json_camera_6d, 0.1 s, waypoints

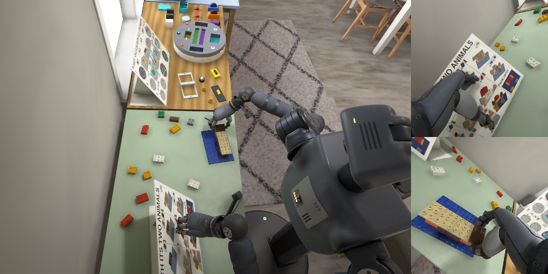R 73 -46 1350, -6 61 79, -97 13 -18, 47, tips 14 15 124, 24 77 125, 7 77 125, -10 43 56, -22 42 51. L -25 310 943, -8 55 83, 94 33 -13, 96, tips 15 12 123, 21 -106 124, 4 -106 125, -13 -107 122, -28 -104 102. Base. Camera 1159, 8 -55 -83
{"right": {"position": [0.073, -0.046, 1.350], "rotation": [0.215, 0.782, -0.585, -0.975, 0.134, -0.178], "gripper": 0.047, "thumb": [0.014, 0.015, 0.124], "index": [0.024, 0.077, 0.125], "middle": [0.007, 0.077, 0.125], "ring": [-0.010, 0.043, 0.056], "little": [-0.022, 0.042, 0.051]}, "left": {"position": [-0.025, 0.310, 0.943], "rotation": [0.341, -0.770, 0.539, 0.937, 0.325, -0.129], "gripper": 0.096, "thumb": [0.015, 0.012, 0.123], "index": [0.021, -0.106, 0.124], "middle": [0.004, -0.106, 0.125], "ring": [-0.013, -0.107, 0.122], "little": [-0.028, -0.104, 0.102]}, "base": [0.000, 0.000, 0.000]}

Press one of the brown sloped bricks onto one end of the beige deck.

{"right": {"position": [0.072, -0.047, 1.349], "rotation": [0.215, 0.781, -0.586, -0.975, 0.136, -0.176], "gripper": 0.058, "thumb": [0.015, 0.007, 0.124], "index": [0.024, 0.084, 0.125], "middle": [0.007, 0.085, 0.125], "ring": [-0.010, 0.041, 0.060], "little": [-0.021, 0.040, 0.053]}, "left": {"position": [-0.025, 0.310, 0.943], "rotation": [0.335, -0.772, 0.541, 0.939, 0.320, -0.125], "gripper": 0.096, "thumb": [0.015, 0.012, 0.123], "index": [0.021, -0.106, 0.124], "middle": [0.004, -0.106, 0.125], "ring": [-0.013, -0.107, 0.122], "little": [-0.028, -0.104, 0.102]}, "base": [0.000, 0.000, -0.001]}
